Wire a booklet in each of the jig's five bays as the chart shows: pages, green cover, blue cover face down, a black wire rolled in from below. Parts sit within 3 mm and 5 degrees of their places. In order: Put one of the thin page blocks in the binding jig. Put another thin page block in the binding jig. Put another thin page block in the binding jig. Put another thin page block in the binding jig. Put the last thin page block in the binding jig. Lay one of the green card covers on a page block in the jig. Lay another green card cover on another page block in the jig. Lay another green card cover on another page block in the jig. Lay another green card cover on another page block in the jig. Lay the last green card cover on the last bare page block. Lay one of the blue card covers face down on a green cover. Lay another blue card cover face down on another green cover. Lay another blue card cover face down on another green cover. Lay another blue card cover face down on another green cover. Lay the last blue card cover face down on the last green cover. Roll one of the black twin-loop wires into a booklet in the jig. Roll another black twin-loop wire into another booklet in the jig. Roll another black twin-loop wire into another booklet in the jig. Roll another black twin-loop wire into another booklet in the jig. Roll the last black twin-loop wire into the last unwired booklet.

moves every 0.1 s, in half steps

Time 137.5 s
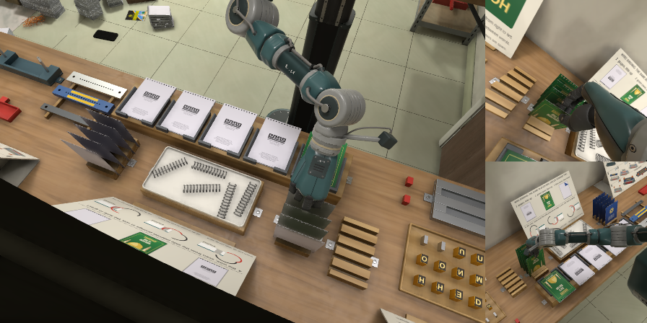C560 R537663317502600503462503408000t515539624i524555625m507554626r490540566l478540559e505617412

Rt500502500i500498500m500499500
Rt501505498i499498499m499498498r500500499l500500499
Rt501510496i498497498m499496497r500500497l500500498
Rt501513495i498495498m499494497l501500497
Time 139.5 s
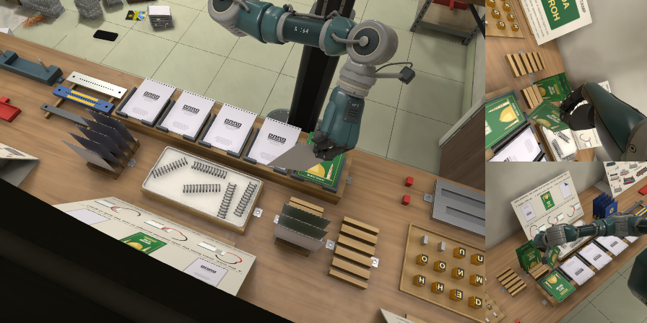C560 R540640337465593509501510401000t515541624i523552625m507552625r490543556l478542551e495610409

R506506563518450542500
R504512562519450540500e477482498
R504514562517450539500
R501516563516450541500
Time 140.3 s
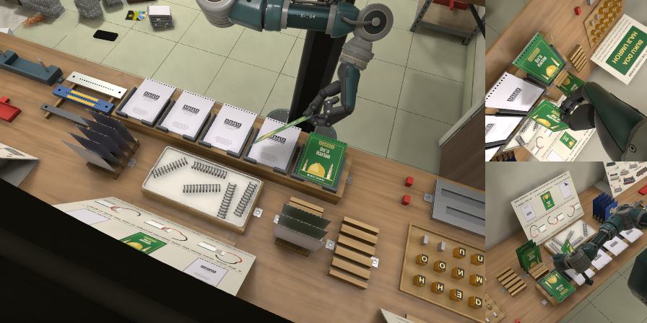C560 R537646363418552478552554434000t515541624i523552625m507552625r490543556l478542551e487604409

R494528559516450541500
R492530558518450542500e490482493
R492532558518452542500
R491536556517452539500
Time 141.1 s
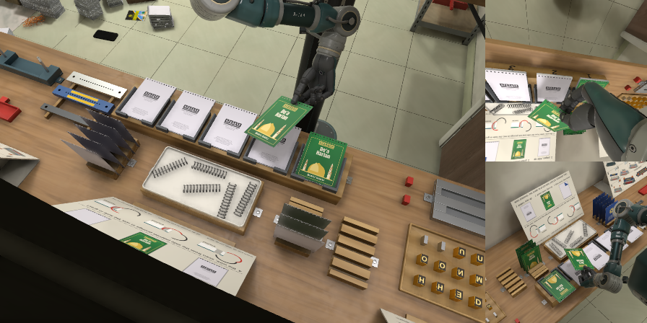C560 R533661385435515426534594490000t515541624i523552625m507552625r490543556l478542551e484601409

R485554541517452539500e488526525
R484560534516454536500e489522523
R488564525513460533500e488530530
R492554516509472522500e487532536
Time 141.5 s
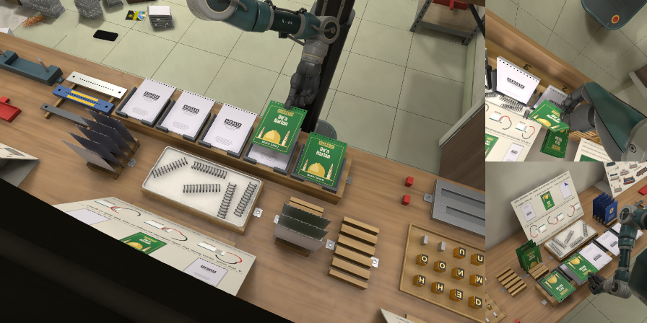C560 R530674390458510410509599507000t515541624i523552625m507552625r490543556l478542551e482608415

R496538509506486512500e487526532
R498520504502494505500e493514519
hold
hold
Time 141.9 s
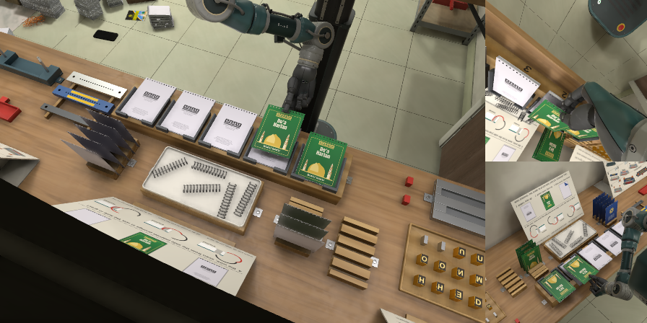C560 R529677391462510408505599509000t515541624i523552625m507552625r490543556l478542551e480611420

hold
R504504500500502500500e499506506
R505512498499504502500e501518516
R504520497497504505500e506530525
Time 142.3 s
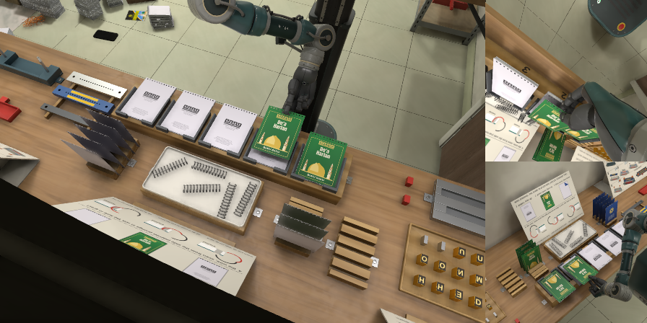C560 R529679391461510408505600509000t515541624i523552625m507552625r490543556l478542551e480613421

R504526497496504505500e508534530
R503528499494504504500e509530528
R504526500e507524523
R504518502497500501500e504518520
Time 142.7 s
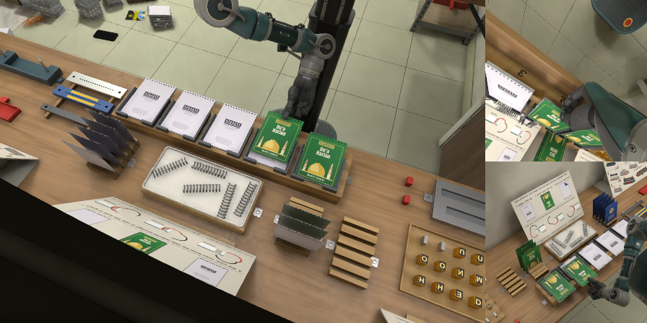C560 R530685390458505409502600505000t515541624i523552625m507552625r490543556l478542551e482620427

R502512501497500501500t500508497i499496498m499496498e500512518
R502506501t500503499i500499499m500499499e499506511
Rt500499500i500501500m500501500e498502504
Rt500499500i500501500m500501500
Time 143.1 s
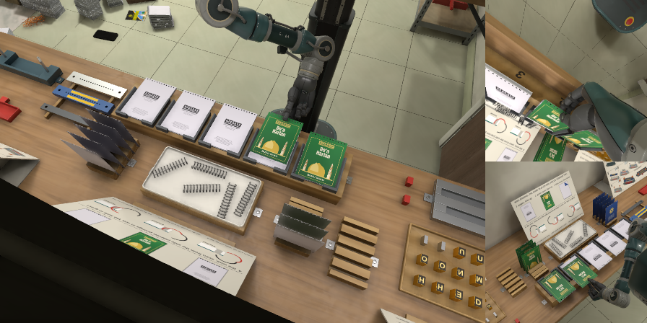C560 R530686390458504409501600504000t515540624i523554625m506554625r490543556l478542551e483622430

Rt500498500i500502500m500502500
Rt500498500i500503500m500502500
Rt500495500i500505500m500505500r500499501l500499501
Rm500505500r500499502
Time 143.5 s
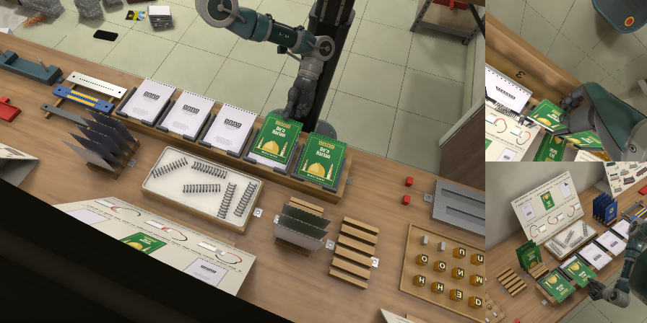C560 R529686390458504409501600504006t514536624i523557625m506557625r490542556l478541551e482622430

Ri500503500r500498506l501498505
Rr500499504l501499504
Rl501499506
R505500507r500498503e497506510
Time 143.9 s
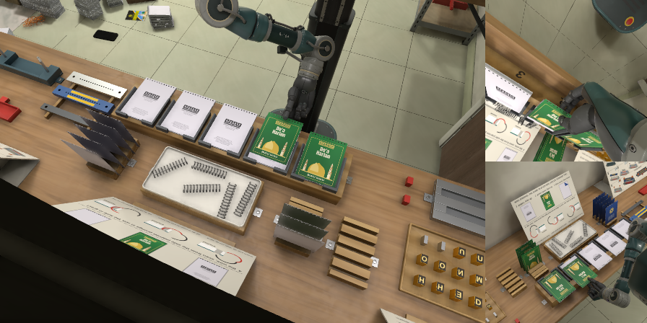C560 R529686390458504409501600504010t515534624i523559625m506560625r490541561l479540557e482621430

R508500515502500501500r500498503l500499504e498512519
R510498525508498497500r500499503l500500502e490510526
R512492526520498492500e482500520
R506484512536498484500r500501502e464476501
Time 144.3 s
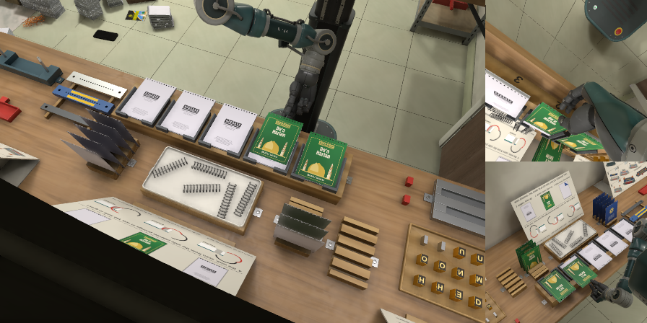C560 R531686395459512410504599512010t515534624i523559625m506560625r490539564l478539559e480623434

R500478496552498479500
R493478481555496478500
R492482474547496480500
R492488470533498487500
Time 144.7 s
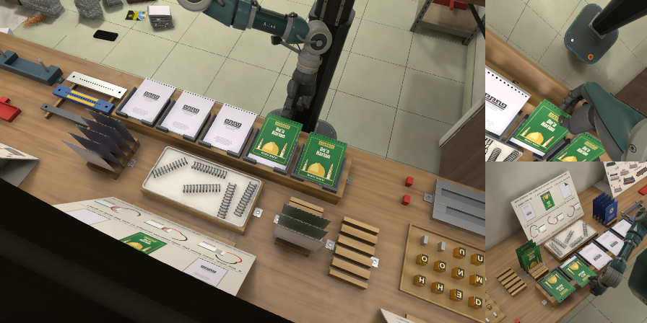C560 R530682391467553422520585549011t515534624i523560625m506560625r490540566l478539559e471613431

R492494470520500492500
R493498477509502495500
R495500487
hold
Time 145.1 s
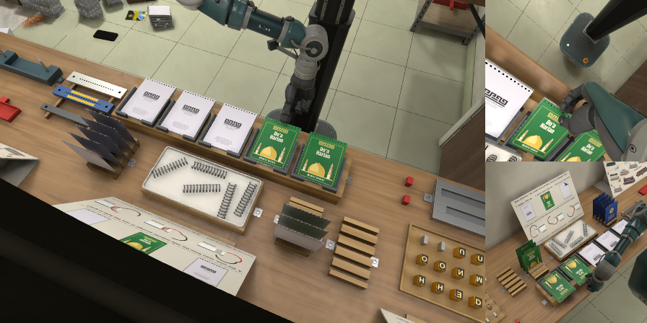C560 R529682388468559426523581554011t515534624i523560625m506560625r490540566l478539559e469609429

R498500495499500502500
hold
hold
R501500498m500499501
R503496504
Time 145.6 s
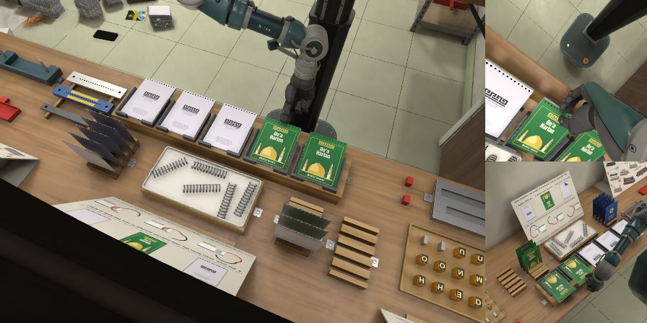C560 R529682388468559426522581555011t515534624i523560625m506560625r490540566l478539559e469609428

R506484512498502499500
R512468517497508496500i500501500
R517446506495524491500i500500501
R520432490493540483500
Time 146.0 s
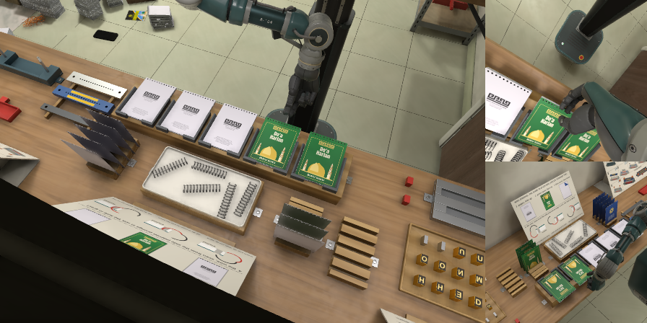C560 R531674389463559429533580549011t515534624i523560626m506559626r490540566l478539559e468609429

R521434470490556475500i500499500
R521442457487566472500
R519452447486570469500
R516458443486570469500
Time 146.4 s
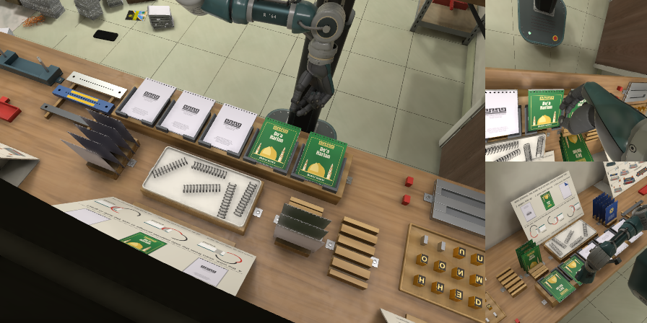C560 R534662380445564446567572517010t515534624i523559625m506559626r490540566l478539559e471611428

R516462439486570469500
R515466436486570469500
R514470434488568470500
R510472432488568470500e529510485
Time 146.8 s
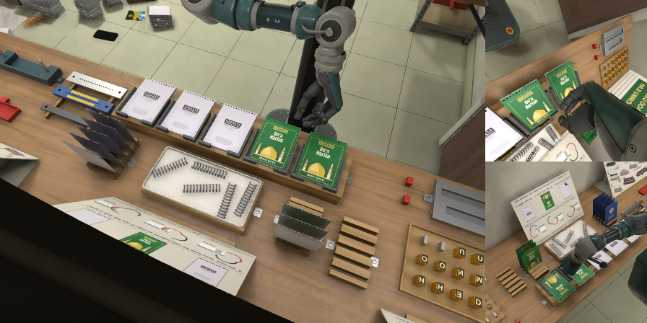C560 R536655366439574471579554471010t515534624i523559625m506559626r490540566l478539559e477615426

R510474429486570469500
R508476428484570468500
R507480430486568469500
R504482427485568471500
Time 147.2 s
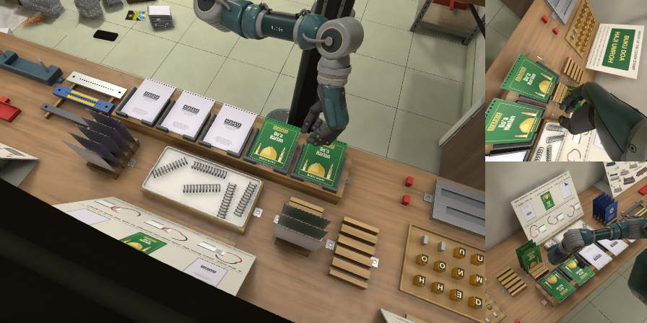C560 R537651353448585491566534433010t515534624i523559625m506559626r490540566l478539559e485618423

R503484424485570471500
R501488423486570469500
R500490422486568469500
R497494423485568471500
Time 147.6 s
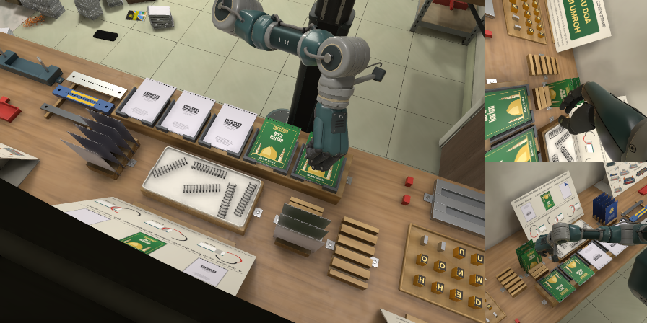C560 R537649335472596507522513403010t515534624i523559625m506559626r490540566l478539559e496620419

R496498420485570471500
R494504420485568471500e548488470
R491514418486562473500e528470460
R488520419489554477500e513454455
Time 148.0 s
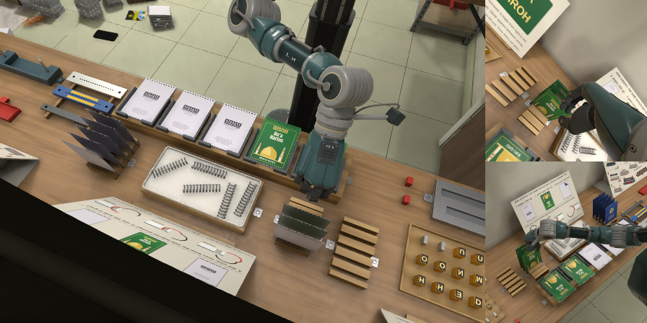C560 R536651317496600506475505403010t515534624i523559625m506559626r490540566l478539559e505617412

R488520437492536485500e506454461
R491516458493518492500e502466472
R495508482496508498500e500482487
hold
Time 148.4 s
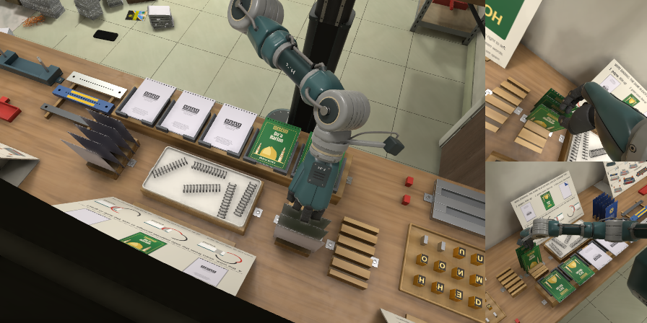C560 R535654309503600503462504408010t515534624i523559625m506559626r490540566l478539559e506610406

hold
R502500501
hold
hold
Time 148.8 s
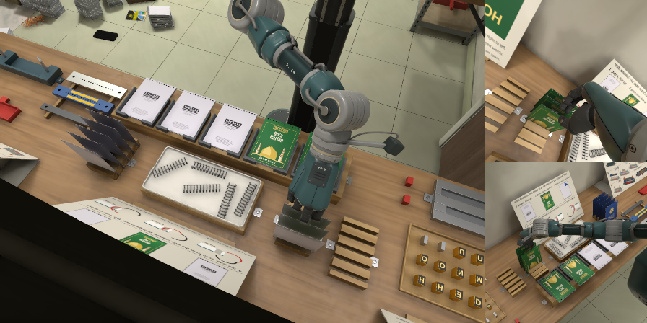C560 R535654309503600503462504408010t515534624i523559625m506559626r490540566l478539559e506610406

R501504503
R501510503e495494497
R498522504e490490497
R497528505e490490497
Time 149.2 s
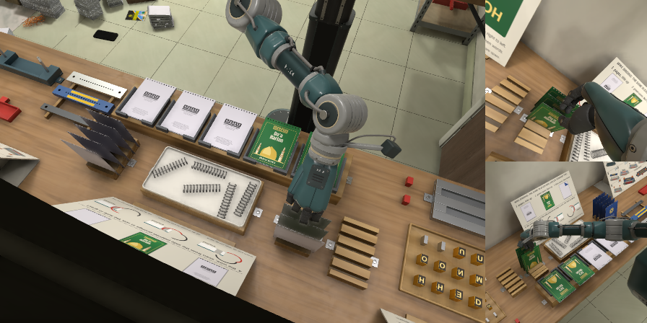C560 R535657309502600503462504407010t515534624i523559625m506559626r490540566l478539559e505609406

R500528509499502502500e491496500
R503522512e493500501
R506516512e496502503
R505510509
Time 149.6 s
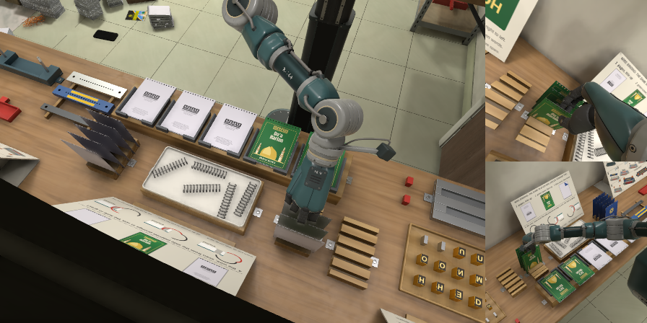C560 R535662311502600503461503408010t515534624i523559625m506559626r490540566l478539559e503609406

hold
hold
Rt500502500i500497500m500496499
Rt500504500i500495500m500494499
Ri500495500
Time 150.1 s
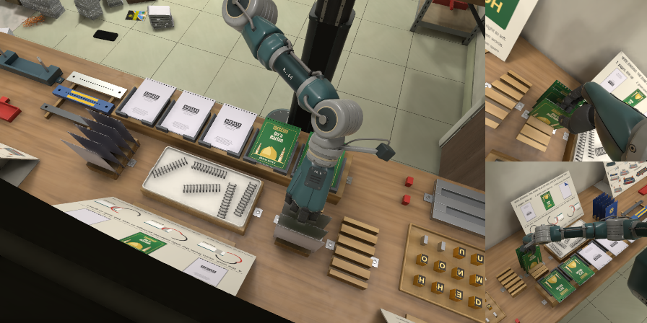C560 R535663311502600503461503408006t515536624i524557626m506556625r490540566l478539559e503610406

Rt500504500i500495500m500495500
Rt500504500i500495500
Rt500504500m500497500
Rt501502499i500498499m500499499
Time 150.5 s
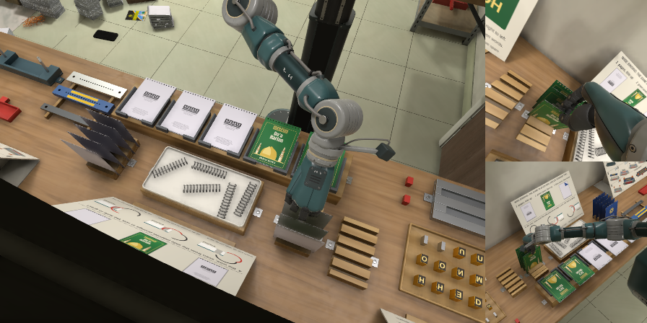C560 R535663311502600503461503408000t515539625i524552626m506552625r490540566l478539559e503610406

R503500504t501507497i499497498m500497498r500500499l501500499
Rt502512495i498495497m499495497r500500497l501500497
hold
Rr500500497
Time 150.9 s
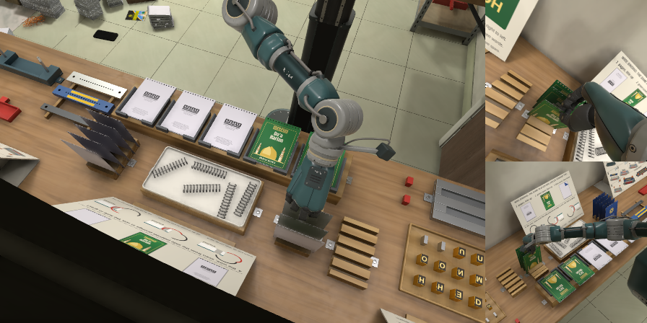C560 R535663311502600503461503408000t515540624i523552625m506552625r490540563l479540557e503610407

Rt501511496r500500497l501500498
Rl501500498
Rm500494497r500500497l500500498
Rr500501497l500500498
R502498501
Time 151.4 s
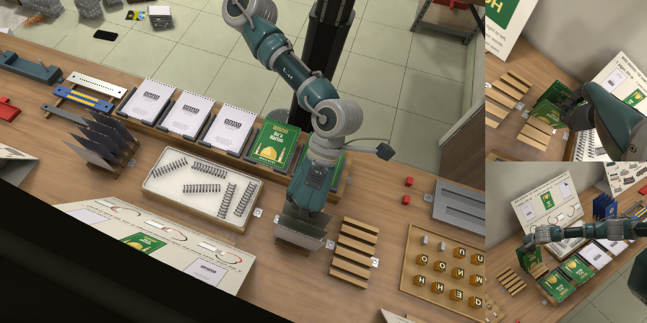C560 R535663311502600503461503408000t515540624i523552625m506552625r490540559l479540554e503610407

R502488501r500501498l500501498
R503474504
R503450508
R504430515502498501500r500501499l500501499
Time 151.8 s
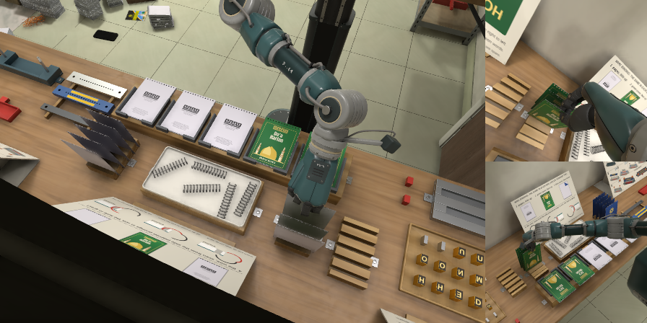C560 R535657312502600502461503408000t515540624i523552625m507552625r490541558l478541552e501609406

R505422536504490506500
R506426556506480516500
R504444571511468528500r499501499l500501499e459480503
R502468579516458536500e459478503
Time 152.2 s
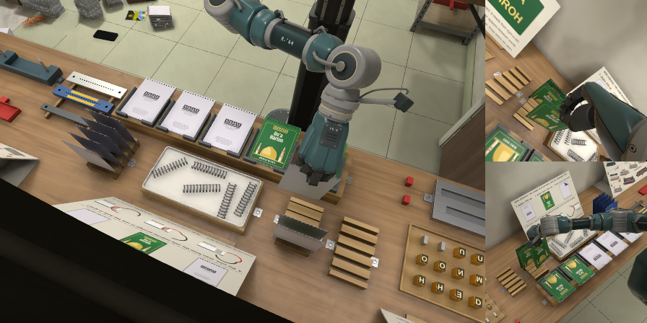C560 R535641325486599507478504402000t515540624i523552625m507551625r490542556l478542551e494606407

R498486579519452540500
R493496579519450540500
R490502577518448542500
R487508578518448542500
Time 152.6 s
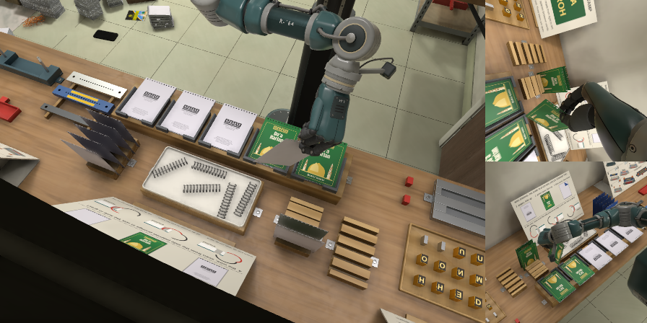C560 R532640339458590508509513401000t515540624i523552625m507551625r489542556l478542551e485602409

R485512577518450542500
R483514576518450542500
R481516577518450542500e465478512
R477518576518450542500e465476512
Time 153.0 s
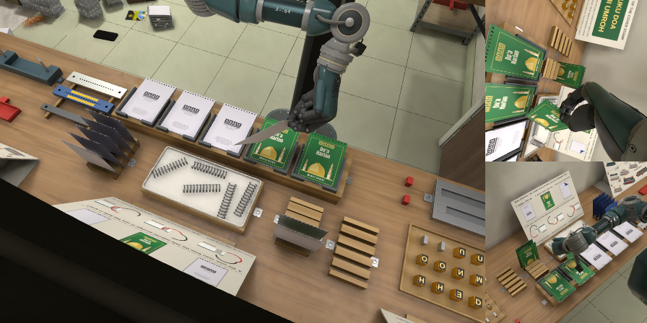C560 R526642357428569494541535416000t515540624i523552625m507551625r489542556l478542551e477599412

R475520575518450542500e466480515
R473524576519450540500e467482518
R472526573519452540500e470482517
R470528572518452542500e473482514
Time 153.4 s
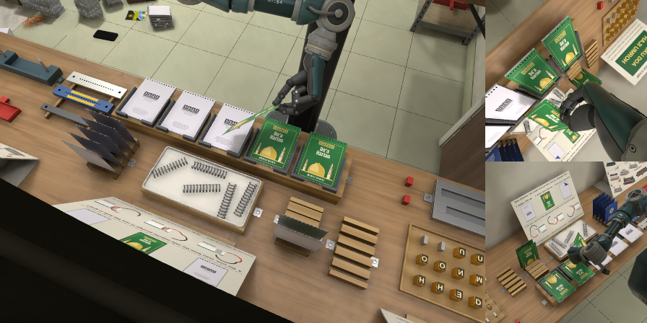C560 R520646371417550475553557437000t515540624i523552625m507551625r489542556l478542551e470594416

R468530571516450541500
R466532570516450541500
R465534568516450541500
R464536565516450541500
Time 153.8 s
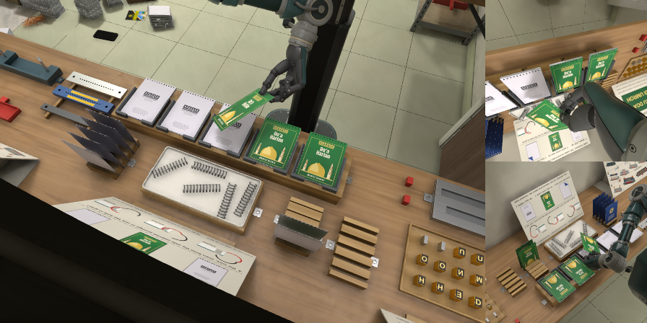C560 R512653385420528447550579466000t515540624i523552625m507551625r489542556l478542551e465591419

R463540564519452540500e477496525
R463544560519452540500e470516548
R462548555516450541500e463528569
R462554553516450541500e464528576
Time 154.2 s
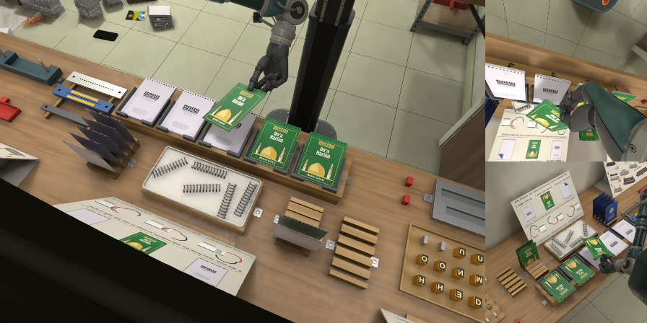C560 R504662396438514423531595493000t515540624i523552625m507551625r489542556l478542551e458594429

R466560544515454538500e471524570
R471564533513460533500e478520560
R480556519509472522500t500511497i500496499r500501500e487518547
R489540508506484512500e492516536
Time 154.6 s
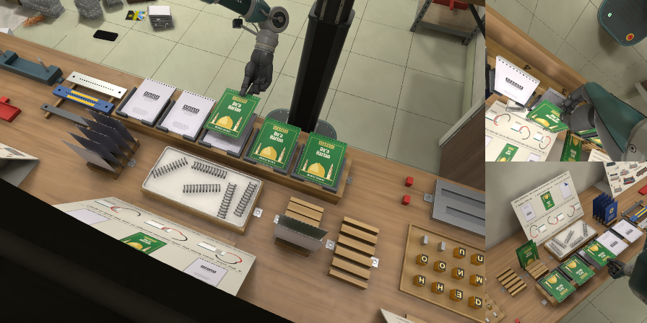C560 R498676403461510408506599508000t515541624i524552625m507551625r490543556l478542551e454599442

R498520504502494505500e496510522
hold
hold
hold
R503504499499500502500
